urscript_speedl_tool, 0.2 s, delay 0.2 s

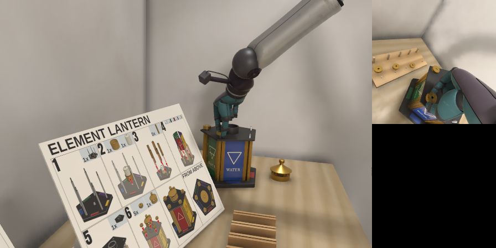R 112 285 984, 0 100 0, -25 0 97, 8, tips 14 31 124, 15 64 125, 6 45 63, -10 43 56, -22 42 51. Base. Camera 1255, 1 26 97, 100 -3 0

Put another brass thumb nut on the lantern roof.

speedl(in_tool([0.000, 0.000, 0.000, 0.00, 0.00, 0.00]), a=5)
rq_move(228)
set_thumb([-0.009, -0.139, 0.044])
set_index([-0.021, 0.141, 0.046])
set_middle([0.000, -0.001, 0.010])
set_ring([0.000, -0.006, 0.011])
set_little([-0.002, -0.003, 0.007])
set_base([0.000, 0.000, 0.00])
